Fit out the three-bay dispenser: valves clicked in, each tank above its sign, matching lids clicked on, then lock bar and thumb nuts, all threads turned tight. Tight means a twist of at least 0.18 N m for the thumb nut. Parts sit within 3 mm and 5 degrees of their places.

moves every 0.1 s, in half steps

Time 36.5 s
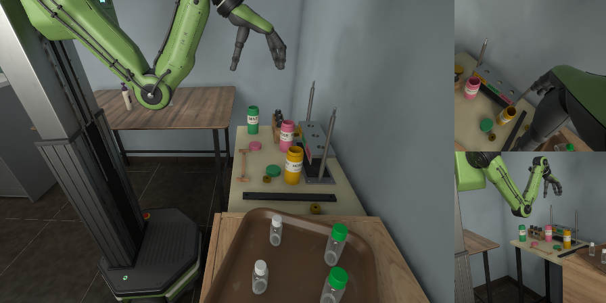C533 R516534404500600500600500503096t515488623i521606624m504606625r487607622e450544398

hold
B505500501
B516500502
B526500504
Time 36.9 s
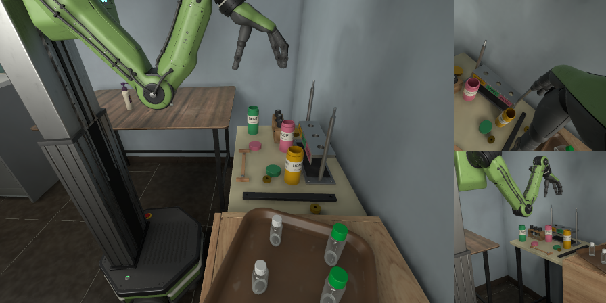C533 R519533405501600500600499503096t515488623i521606624m504606625r487607622e452544399

B526500504
B515500503
B504500508
B499500520
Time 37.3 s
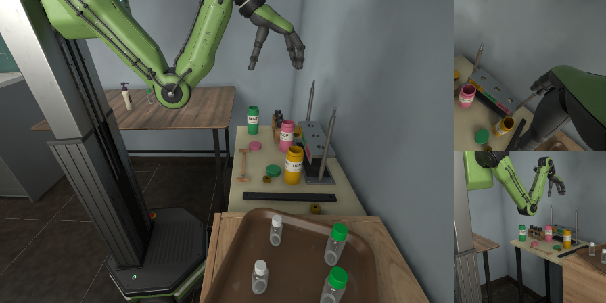C533 R527534407500600500600500505096t515488623i521606624m504606625r487607622e460544400

B498500536
R503500505 B499500550
B500500562
B501500570
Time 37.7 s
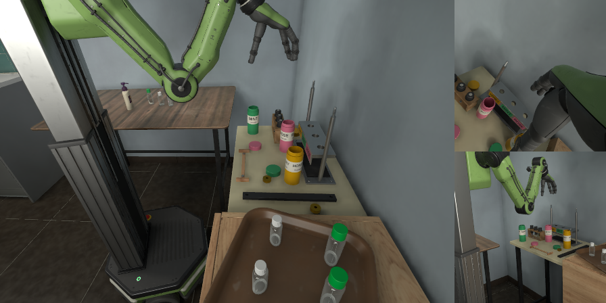C533 R530534429500600500598500521096t515488623i521606624m504606625r487607622e464544409

B500500574
B500500573
B500500570
B500500564
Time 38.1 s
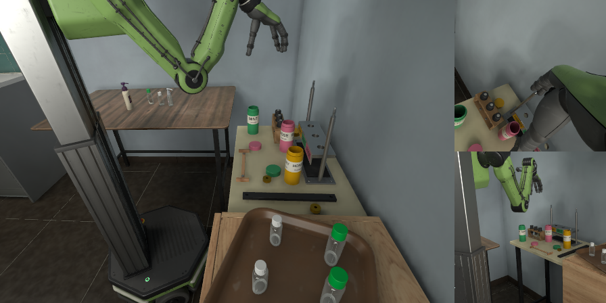C533 R529534457500600500591500540096t515488623i521606624m504606625r487607622e469544425

B500500554
B500500541
B500500525
R499500497
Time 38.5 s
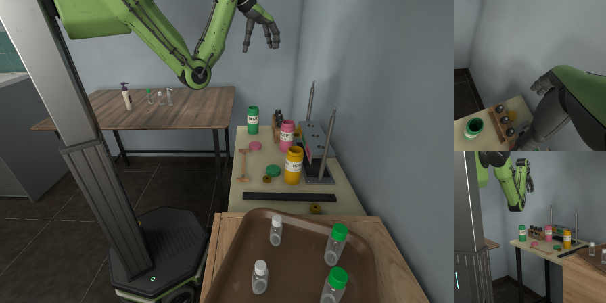C533 R526534472500600500587500550096t515488623i521606624m504606625r487607622e471544435

R499500496
hold
R500500500
hold
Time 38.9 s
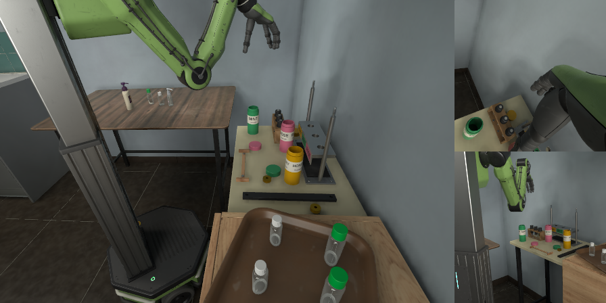C533 R526534471500600500587500550096t515488623i521606624m504606625r487607622e471544435

hold
hold
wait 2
Ri501500500r500489501
Ri502500500m501500500r500458494
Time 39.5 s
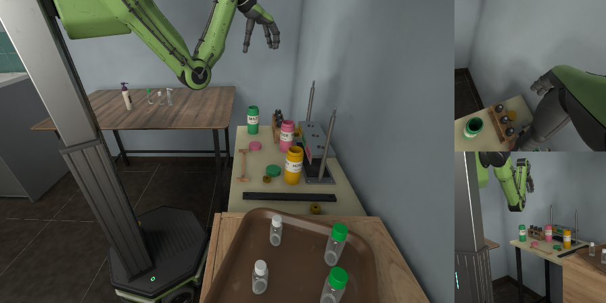C533 R526534471500600500587500550096t515488623i522605624m504606625r487599622e471544435

Ri502500500m502500500r502437467
Rm502500500r503450448
Rr502478458
Rr501496479
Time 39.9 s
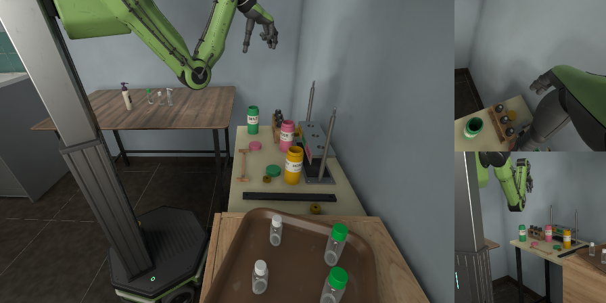C533 R526534471500600500587500550096t515488623i523606624m506606625r490540573e470544435

Rr500499493
Rt500501500i501498501m500499500r500500495
R505514504t500509501i500488501m500491500r500501496
R515534511t500511501i500486501m500488500
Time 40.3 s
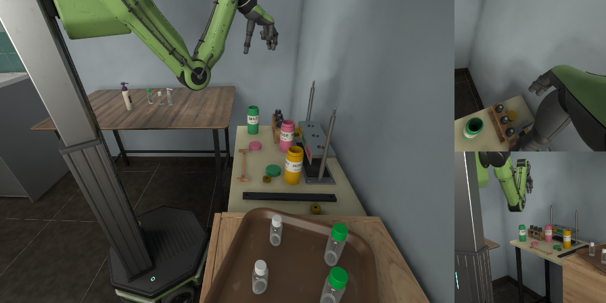C533 R527536472500600500587500550091t515493624i523597626m506601625r490540566e470544435

R526560518500498500500t500514501i500489500m500488500
R534576525t500512500i500490499m500488500
R537588528500498500500t500513500i500489500m500488500
R539590529t500513500i500488500m500488500
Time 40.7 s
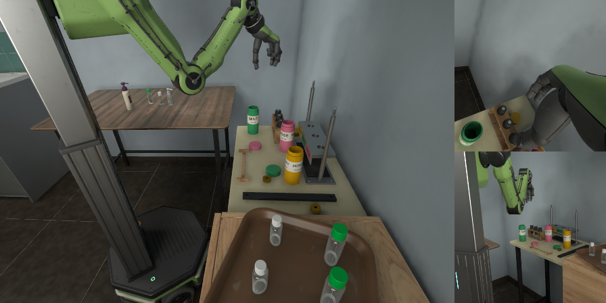C533 R534552477500600499586501551060t515509624i523583625m506585625r490540566e466547433

R539590529t500513500i500489500m500488500
R539590529i500495500m500493500
R539590529501498498500t500502500i500496500m500495500
R539590529t500502500m500497500
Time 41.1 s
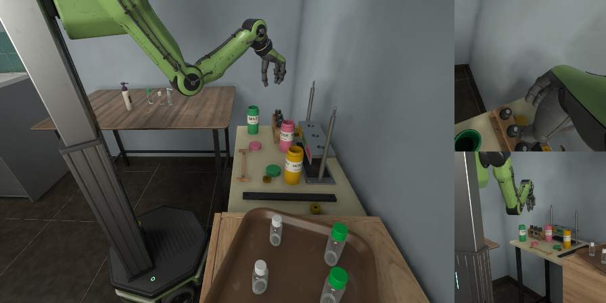C533 R542571483499600499586501552042t515519624i523575625m506576625r490540566e464548433

R541588530t501509498i500494499m500494498r500500499
R541588530t500502500i500499500m500498500r500500501
R538580526t501511498i500494499m500494499r500500499
R533570523501500498500t499496501i500502501m500502501r500500501
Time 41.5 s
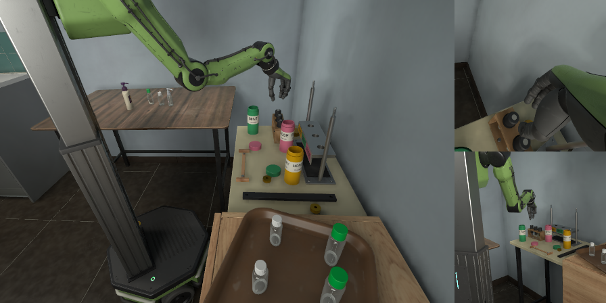C533 R550589488499600500585501552029t516526623i523570625m506570625r490540566e468545436

R522546515
hold
R502502501i500501500
Rt500499500
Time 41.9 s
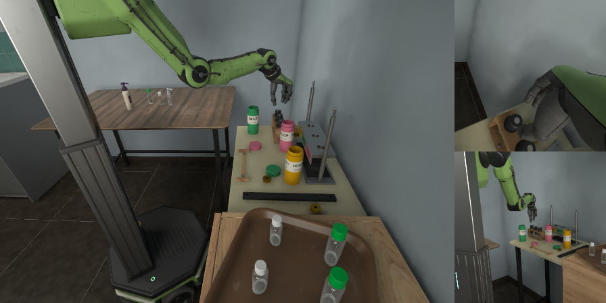C533 R552593490500600500585500552038t515520624i523573626m506574625r490540566e471543437

R500500500500500500500
R500512500
R500534500
R498548499
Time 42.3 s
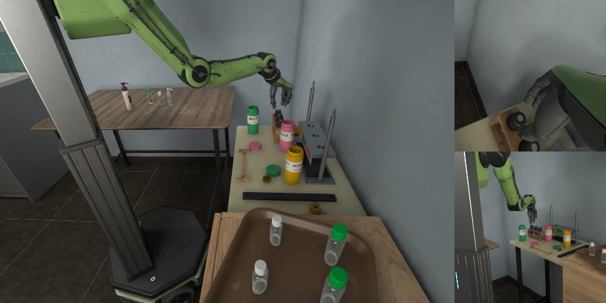C533 R552598490500600500585500552038t515520624i523573626m506574625r490540566e471543437

R500548500t500501500i500498500m500499500
R500538500t501504500r500500499
R500528500t501509499i500495499m500496499r500500498
R500516500t500504499i500498499m500498499r500500499
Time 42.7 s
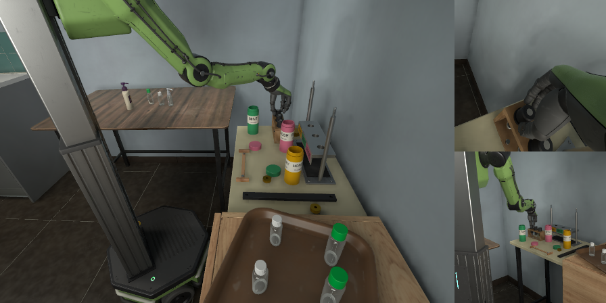C533 R552605490500600500585500552030t515526624i523569625m506571625r490540565e472542438

R500506500t500498500i500501500m500499500r500500501
Rr500500501
Rt500498501i500501501
Rt500504500i500495500m500496500
Rt500505500
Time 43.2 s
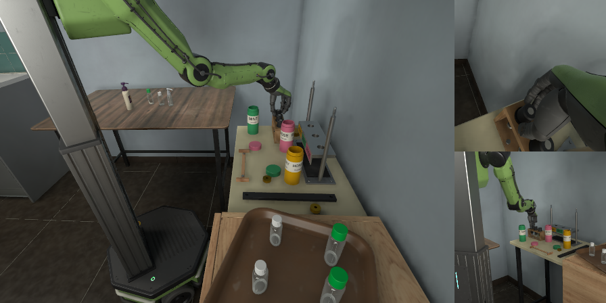C533 R552605490500600500585500552032t515524624i523570626m506570625r490540566e472542438

Rt500505500i500494500m500496500
Rt500504500i500495500m500496500
Rt500499500i500495500m500496500
Ri500499500m500496501
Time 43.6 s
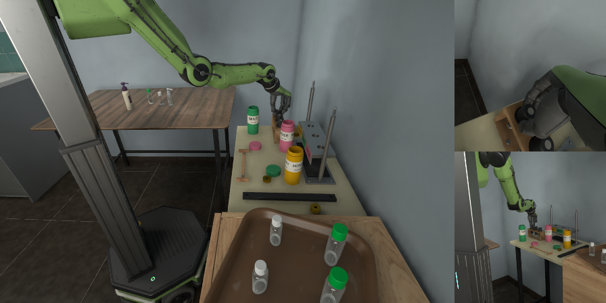C533 R552605490500600500585500552023t515527625i524564626m506565625r490540566e472542438

Rm500496500
Rm500495500
Rm500497500
Rt500507499i500495499m500497499r500500499
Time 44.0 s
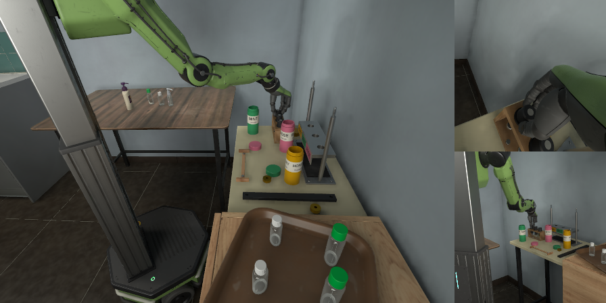C533 R552605490500600500585500552023t515525624i524564626m506561626r490540566e472542438

R498502499t501512497i499493498m500496497r500500497
hold
Rt501512497i499494498m500495498r500500497
R500500500r500500497
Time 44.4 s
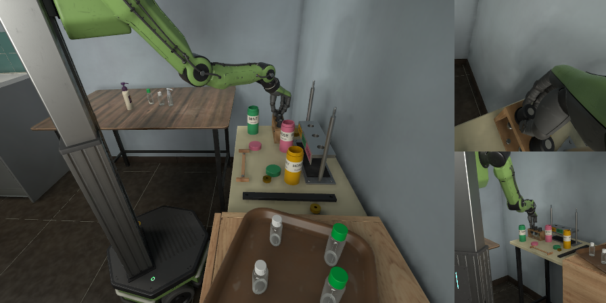C533 R552605490500600500585500552020t515528624i524563625m506562625r490540562e472542438

Rm500494498
Rr500500497
hold
R500488500r500501497
R500470500
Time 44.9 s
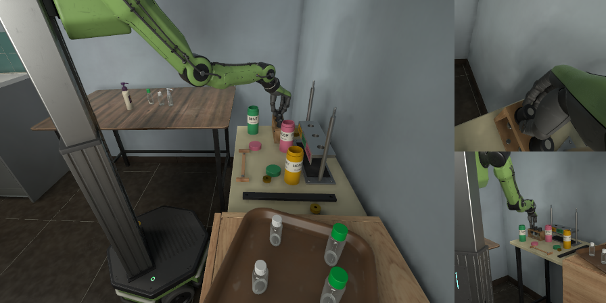C533 R552605490500600500585500552020t515527624i524563625m506561625r490541559e472542437

R500446500
R500424500r500501498
R498416487500502500500
R494424465500508500500
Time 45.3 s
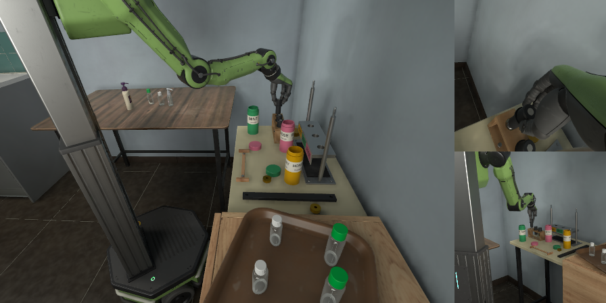C533 R552591489500600500586500552020t515527624i524563625m506561625r490542556e470544436

R493436435500516500500t501513497i499493498r500501499
R495444415500522500500t502515496i499492498m500493497
R503450403501528498500t502517495i498491497r500501500
R512454401501530498500
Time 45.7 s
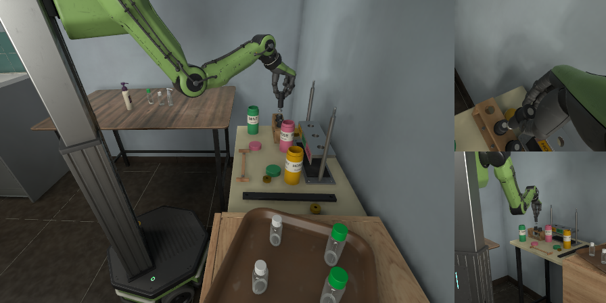C533 R551578473501600500592499538019t515528624i524563625m507561625r490543555e468548426

R524454403499532497500
R538456405499534497500
R556466415499532497500t502514496i499492498
R571476426498530499500t501511497i499494498m499495497
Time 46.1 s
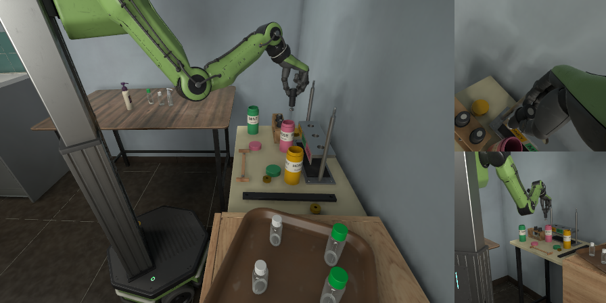C533 R558570453503600499599497516019t515528624i524563625m507561625r490543556e473546414

R576500444498522499500m499495498
R571530466499512497500t501512497i499493498
R552556483t502514497i499492498m500494498
R530566492500498500500t502516496m500493498
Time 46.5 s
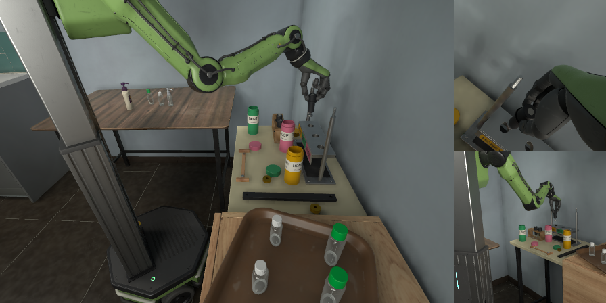C533 R573575445503600499600497505019t515528624i524563625m506561625r490543556e481540412

R511554499i498491497m500492497
R502526501t502516495
hold
Rt501511497i499493498m500495498
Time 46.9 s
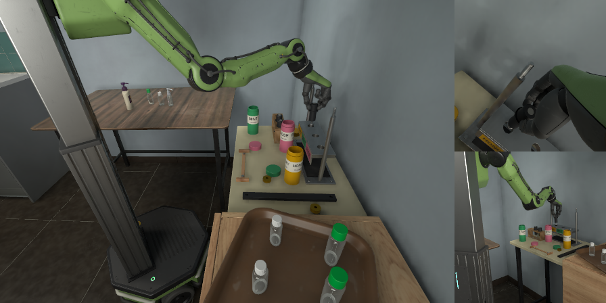C533 R574582445503600499600497506019t515528624i523563625m506561625r490543556e481540413

hold
R501506498502502501500t501513497i499492498
R501516498503506505500t501514496m500494497
R499530497503506505500
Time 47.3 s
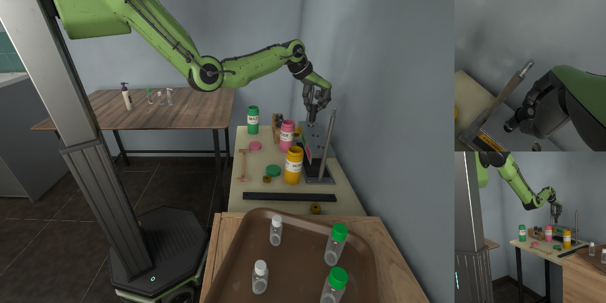C533 R574583445502600499600498504019t515528624i524563626m506561625r490543556e482540413

R500540500501502503500
R498542499500498500500t502514496
R500536500
R497536497500498500500t502515496i499491497
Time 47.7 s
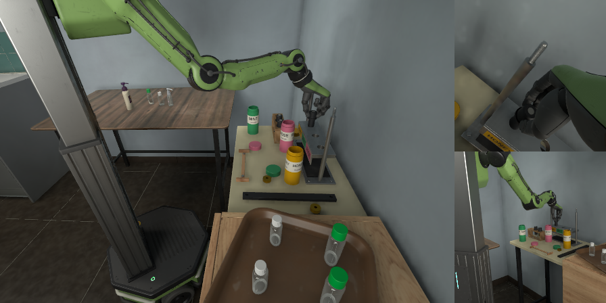C533 R574590445501600500600499504019t515528624i524563626m506561625r490543556e482540414

R499538497t502517495i498490497m500493497
R497544497499498502500t502519495i498490497m500492497
R495552496499498504500t502521494i498490497
R495556496499498504500m500492498
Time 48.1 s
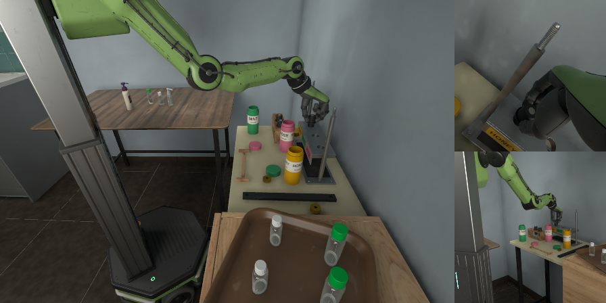C533 R574595444502600501600498505018t515528624i524562625m506560624r490543556e482540415

R497548497499498504500m500491497
R495538496
hold
hold
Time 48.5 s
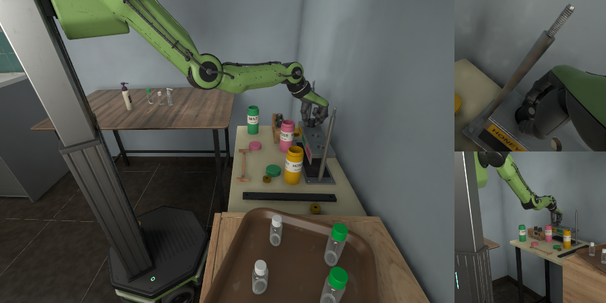C533 R574598445503600501600497506018t515527624i524561625m506559623r490543556e482540415

R495528496t501515496i499493498m500495499
R497522497t500505499i500498500m500499500
R497516497t500499500i500501500m500501500
R498510499t500498500i500503500m500503500
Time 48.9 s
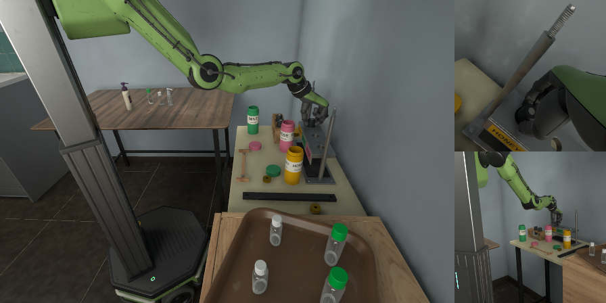C533 R574598445502600500600498506020t515526624i524562625m506559623r490543556e482540415

R498504499t500497500i500504500m500504501
R500498500t500496500i500506500m500507501
Rt500492500i500512500m500514502r500498504
Rt500495500i499509500m500516502r500499505
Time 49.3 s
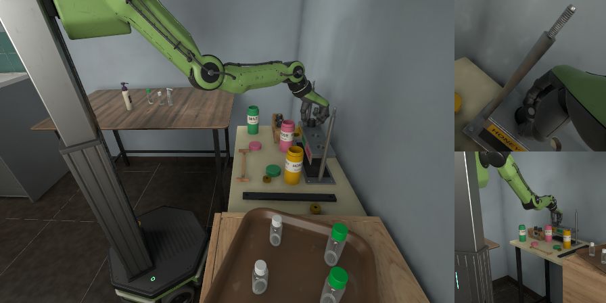C533 R574598445501600500600499506032t515521624i524569625m506567624r490543557e482540415

Rt500499500i499505500m500508501r500499505
Rm500501501r500499505
R498496499r500499505
R498476499500502500500r500499504
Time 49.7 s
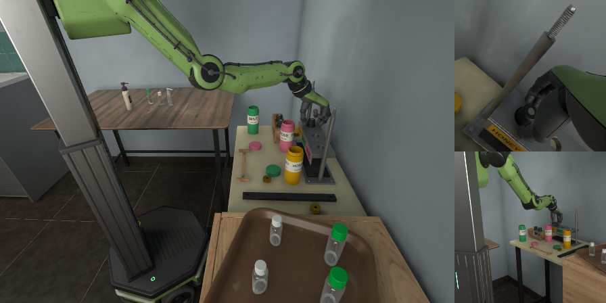C533 R574598445501600500600499506040t515520624i523574625m506574625r490541564e482540415

R496456499500504500500t500501500
R482452498500504500500i500499500
R459464498
R431476514500494500500
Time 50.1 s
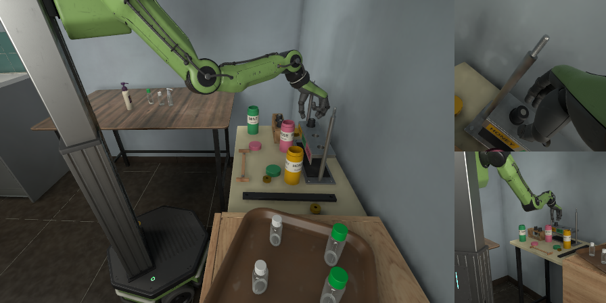C533 R570589444501600500600499504039t515520624i523574625m506574625r490541566e478543412

R415480536500484500500
R421492565499474502500
R438504585499468502500
R458518602499464502500
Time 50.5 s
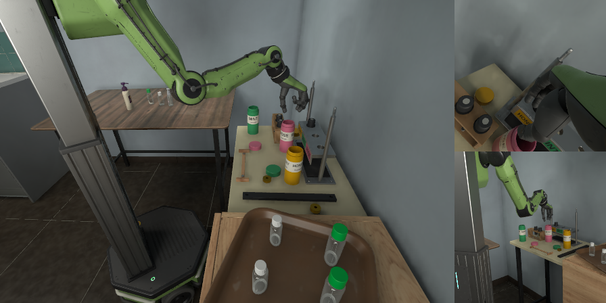C533 R555587455500600500598500520039t515520624i523573625m506574625r490541566e468549414

R472524604499466502500
R485524596500470500500
R492524579500476500500
R496516547500486500500
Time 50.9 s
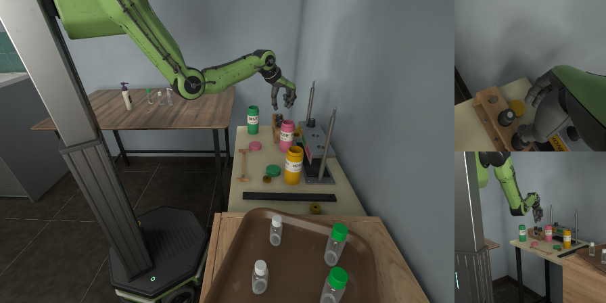C533 R551592475500600499591500541039t515520624i523573625m506574625r490541566e466548427

R498504518
hold
hold
R498522499
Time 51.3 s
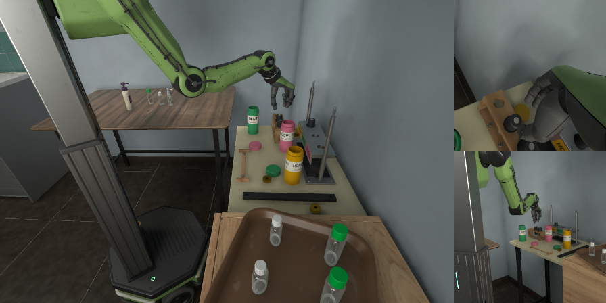C533 R551592477500600500590500543039t515520624i523573625m506574625r490541566e467548428

R498546499
R500554500
R500548500
R500536500t500505499i500498499m500497499
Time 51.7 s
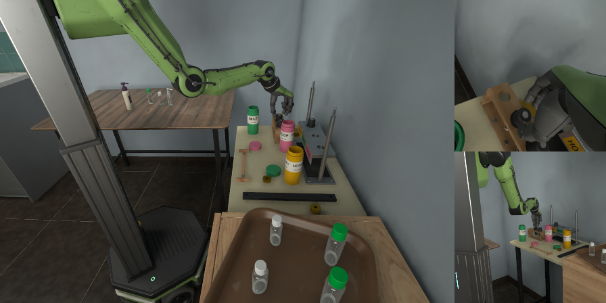C533 R551602477500600500590500543039t515520624i523573625m506574625r490541566e467548428

R500526500t500502500i500498500m500498500
Rt500505500i500497500m500497500
Rt500499501i500500501m500500501
R500500500
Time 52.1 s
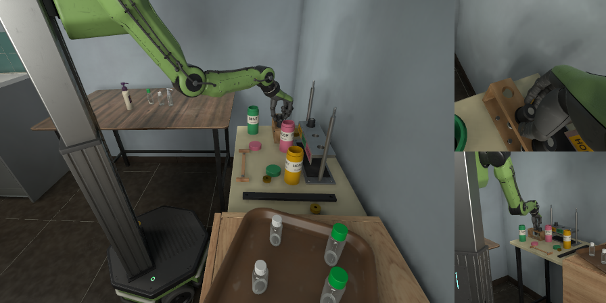C533 R551605477500600500590500543033t515524624i523571626m506571626r490541566e467547429

R498500499500500500500t500504500i500495500m500495500
hold
R500500500t500505500i500494500m500494500
Rt500504500i500495500m500495500
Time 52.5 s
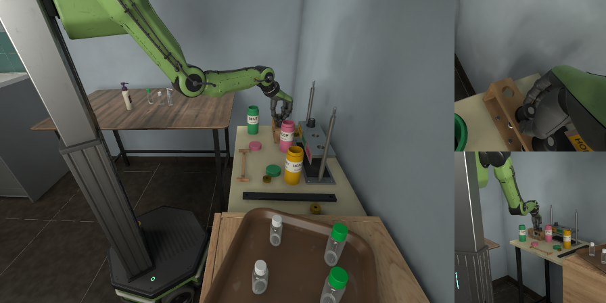C533 R551606477500600500590500543024t515527625i523566626m506566626r490541566e467548429

Rt500501500i500494500m500495500
Rt500499500i500499500m500494500
Rt500505499i500497499m500498499
Rt501513497i499495498m500497498r500500498
Rt502518495i499493498m500494497r500500497
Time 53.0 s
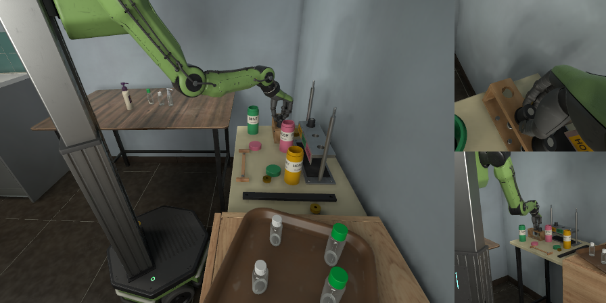C533 R551606477500600500590500543021t515527625i524563626m506563626r490541565e467548429

Ri499493498m500493497
Ri499492498m500492497r500500497
Rm499491496r500500497
Rt502516495i498491497m499493497
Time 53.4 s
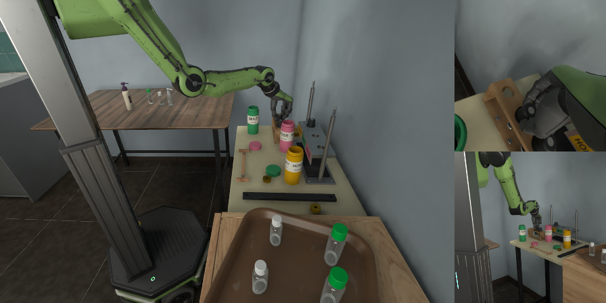C533 R551606477500600500590500543019t515529624i524564626m506562625r490541561e467548429

Rr500501497
Ri498490497
R500490500t502517495r500501497
R500472500
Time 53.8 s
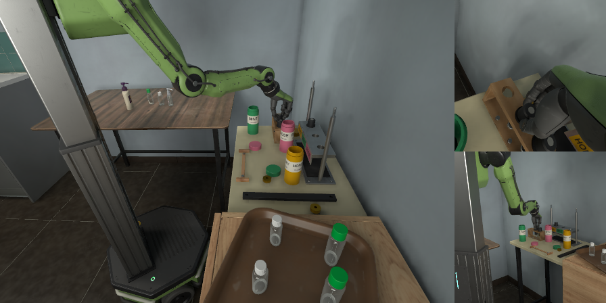C533 R551605477500600500590500543019t515530624i523564626m506562625r490542558e467548429

R500448500
R500428500r500501499
R501422490500504500500
R501430471500510500500
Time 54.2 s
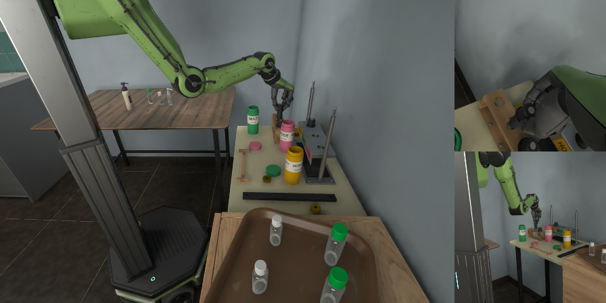C533 R551592476500600500591500542019t515530624i523564626m506562625r490543556e467548428

R504438447500516500500
R511436426501524498500
R521440412501530498500
R528452404499534497500
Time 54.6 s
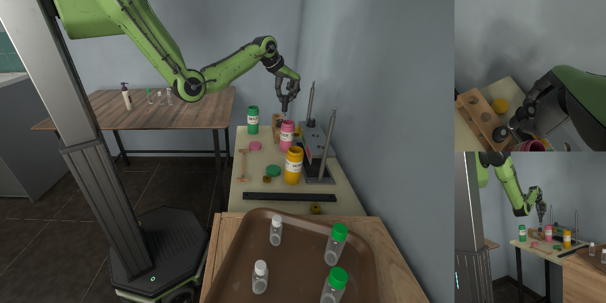C533 R553579462501600500596499527019t515530624i523564626m506562625r490543556e468549418

R537468402499534497500
R545482401499536497500
R552500401498536499500
R556518402498532499500
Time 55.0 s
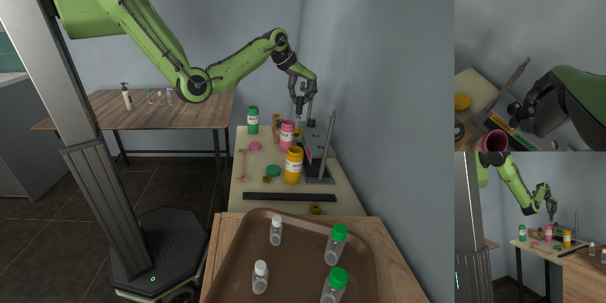C533 R562575442502600499600498501019t515530624i523564626m506562625r490543556e474545406

R555530412499528497500
R550536428499522497500
R534530452500514500500
R515514478
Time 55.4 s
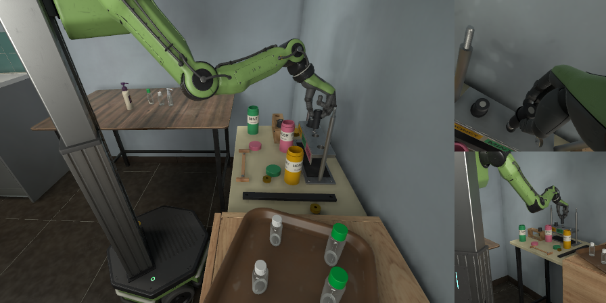C533 R572581427502600498599497485019t515530624i523564626m506562625r490543556e479541401

hold
R499498497
hold
hold
